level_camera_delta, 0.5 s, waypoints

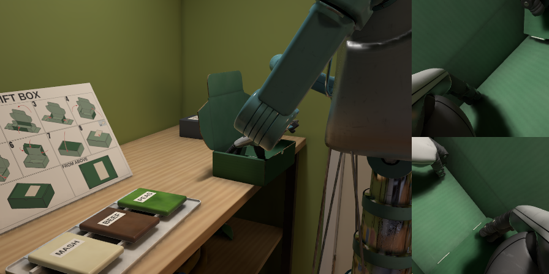R 222 289 1176, 41 90 -17, -83 44 35, 96, tips 16 -12 123, 22 103 125, 5 105 125. L 119 366 1051, -3 100 3, 80 4 -60, 96, tips 16 12 122, 21 -104 125, 4 -107 125. Base. Camera 1181, 0 24 97, 100 0 0

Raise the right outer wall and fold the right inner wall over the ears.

R490534505491503480500t500500500i499502499m499502500 L501515497498500498492t502495501i500498500m502506502 B500500500
